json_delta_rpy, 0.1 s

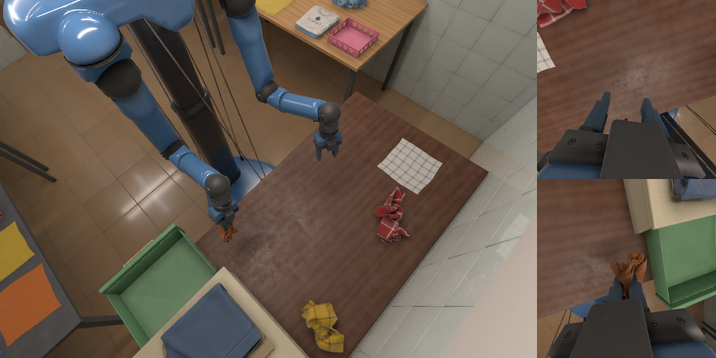R 417 -265 243, 17 -26 -95, -6 -97 25, 14. L 495 212 245, 14 -9 -99, -51 -86 0, 56. Base. Camera 783 -293 1232, -35 25 -90, 70 70 -8

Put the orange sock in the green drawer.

{"right": {"grip": 0.08}, "base": {"forward": -1.1, "left": -26.9, "turn_left": 0.0}}
